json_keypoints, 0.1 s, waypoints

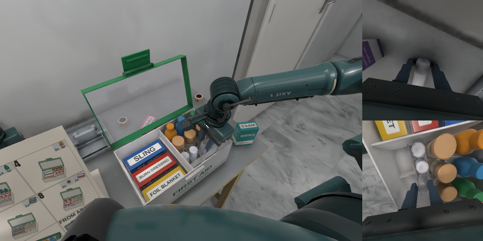R 378 -227 98, 11 6 -99, 96 26 13, 24. L 601 364 15, 0 2 -100, 41 -91 -1, 45. Base. Head -22 47. Camera 103 -30 553, 63 -26 -73, -38 -92 0
{"right": {"points": [363.8, -234.1, 217.0, 356.4, -232.5, 95.2, 398.9, -221.1, 100.8]}, "left": {"points": [600.6, 361.9, 135.2, 614.1, 334.4, 14.7, 587.8, 393.5, 15.7]}, "base": [0.0, 0.0, 0.000], "head": [-0.392, 0.821]}

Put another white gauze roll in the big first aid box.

{"right": {"points": [364.0, -231.8, 207.4, 358.6, -231.8, 85.8, 397.0, -222.0, 90.7]}, "left": {"points": [600.5, 362.1, 135.3, 613.9, 334.7, 14.8, 587.7, 393.8, 15.8]}, "base": [-0.1, 0.7, 0.000], "head": [-0.390, 0.821]}
